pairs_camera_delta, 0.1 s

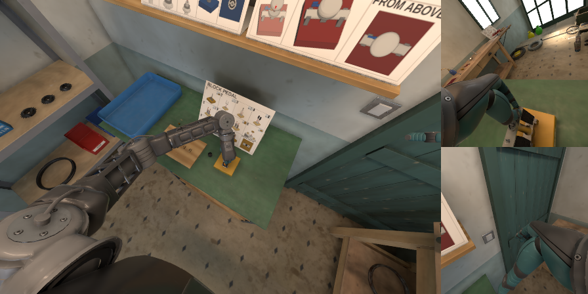R 415 -17 268, 0 -15 99, 100 1 0, 96, tips 15 -12 123, 21 106 124, 4 106 125, -13 107 122. L 26 64 755, 0 44 90, -24 -87 43, 0, tips 17 -37 123, 17 -55 124, 7 -45 63, -10 -43 56. Base. Head 31 64. Camera 845, 0 -44 -90

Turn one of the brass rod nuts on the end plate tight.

R: position x=+0 y=+0 z=+0 | L: position x=+1 y=+0 z=+0 rotation rx=+0.0 ry=+0.2 rz=+0.0 thumb thumb_x=-3 thumb_y=-7 thumb_z=-3 index index_x=+1 index_y=+6 index_z=-2 middle middle_x=+0 middle_y=+0 middle_z=+0 ring ring_x=+0 ring_y=+0 ring_z=+0 | base forward=+0 left=+0 turn_left=+0.0
